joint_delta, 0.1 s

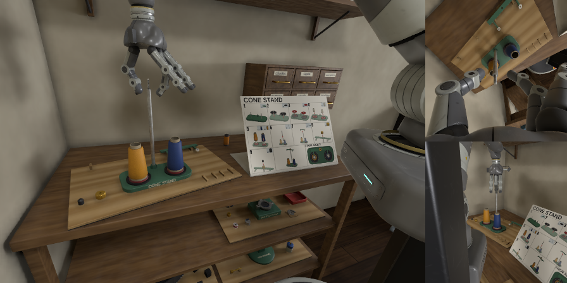R joints 0 37 -14 70 -19 88 139, 702 -101 1079, 0 -3 -100, -100 -3 1, 47, tips 0 -36 176, 30 124 157, 0 34 178, -30 124 157. Torso joints 755. Base. Camera 347 447 1170, 24 -89 -38, -96 -28 5

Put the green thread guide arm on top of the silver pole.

R492489520532463446381546t500473500i500499500m500527500r500499500 B500500500
